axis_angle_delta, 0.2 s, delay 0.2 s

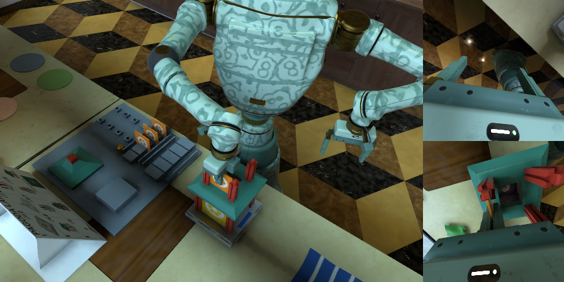R 560 -55 241, 0 0 -100, -92 40 0, 3. L 348 296 218, -1 -1 -100, 0 -100 1, 110. Base. Camera 1108 12 1009, -66 -12 -74, -23 97 5

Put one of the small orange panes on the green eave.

right position: 0.0 0.0 -1.2; rotation: -0.68 -0.74 0.00 0.5; gripper: 1.8
left position: 0.0 0.0 0.0
